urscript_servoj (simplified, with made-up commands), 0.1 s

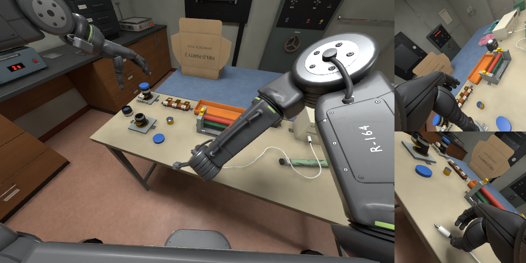R joints 113 5 -129 128 50 -70 139, 394 10 42, 2 5 -100, 100 -2 1, 22, tips 12 22 104, 20 57 106, 5 57 105, -8 34 56, -18 32 50. L joints -39 123 54 102 119 -53 -1, 526 217 316, 4 -8 -100, -78 61 -8, 81, tips 13 10 103, 18 -89 104, 3 -90 105, -11 -90 102, -24 -88 86. Torso joints 713. Base. Camera 132 4 521, 66 3 -75, 4 -100 0
right: servoj([1.9675, 0.0867, -2.2561, 2.2395, 0.8667, -1.2157, 2.4261])
right: rq_move(185)
right: set_thumb([0.012, 0.022, 0.104])
right: set_index([0.020, 0.057, 0.106])
right: set_middle([0.005, 0.057, 0.105])
right: set_ring([-0.008, 0.034, 0.056])
right: set_little([-0.018, 0.032, 0.050])
left: servoj([-0.6757, 2.1514, 0.9508, 1.7727, 2.0848, -0.9198, -0.0160])
left: rq_move(0)
left: set_thumb([0.013, 0.010, 0.103])
left: set_index([0.018, -0.089, 0.104])
left: set_middle([0.003, -0.090, 0.105])
left: set_ring([-0.011, -0.090, 0.102])
left: set_little([-0.024, -0.088, 0.086])
set_torso([0.713])
set_base([0.000, 0.000, 0.0000])

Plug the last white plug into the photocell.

right: servoj([1.9066, 0.0432, -2.2897, 2.1960, 0.8213, -1.2252, 2.4676])
right: rq_move(187)
right: set_index([0.021, 0.056, 0.105])
right: set_little([-0.017, 0.032, 0.049])
left: servoj([-0.6752, 2.1518, 0.9508, 1.7734, 2.0847, -0.9197, -0.0151])
set_base([0.000, 0.000, 0.0005])
